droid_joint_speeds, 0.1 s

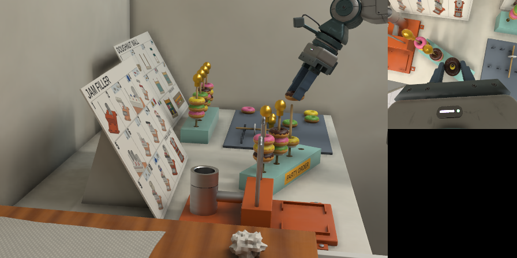R joints -87 58 -97 118 77 56 141, 545 171 198, 50 1 -87, 2 -100 0, 40. Torso joints 521. Base. Camera 923 1522 485, -9 -96 -27, -100 9 2

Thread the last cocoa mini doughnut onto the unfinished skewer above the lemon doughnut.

[0.05, 0.08, 0.20, 0.11, 0.24, -0.14, -0.14, 0.65, 0.002, 0.000, 0.000, 0.00]
